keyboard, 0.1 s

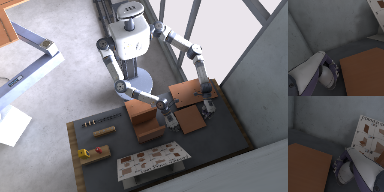R 251 1377 397, 46 85 -28, 22 -41 -89, 0, tips 21 44 80, 17 48 125, 6 44 75, -10 40 66, -23 38 59. L 453 1376 474, -15 85 -51, -43 41 80, 0, tips 21 -44 80, 18 -48 125, 6 -44 74, -10 -40 66, -22 -39 60. Base. Camera 1412, 0 90 43, 100 0 0

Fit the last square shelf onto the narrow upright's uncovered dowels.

R> d3 w1 L> a4 s2
